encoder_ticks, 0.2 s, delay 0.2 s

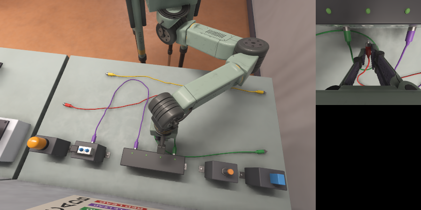R joints -36 106 77 104 75 95 -49, 687 -162 63, 8 -3 -100, -38 -92 0, 14. Torso joints 579. Base. Camera 793 -204 677, -37 8 -93, 24 97 -1
1642,3256,2923,3235,2899,3131,1490,14,579,0,0,2048

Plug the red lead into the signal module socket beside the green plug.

1675,3256,2939,3178,2911,3130,1520,0,579,0,0,2048
